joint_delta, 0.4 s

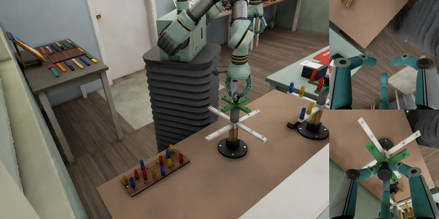R joints 140 -17 142 127 45 49 9, 377 -312 302, 0 0 -100, 9 100 0, 30, tips 0 -22 146, 24 6 146, -15 16 146. L joints 125 44 -96 127 -95 109 -88, 350 178 414, 0 0 -100, -70 -71 0, 38, tips 0 27 132, 23 -13 132, -23 -13 132. Torso joints 414. Base. Camera 528 -1191 829, -41 72 -55, 90 43 -10

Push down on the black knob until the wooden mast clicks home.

R521499499496463512532512t500491500i506506500m491503500 L500500500500500500500499t500501500i500500500m500500500 B500500500
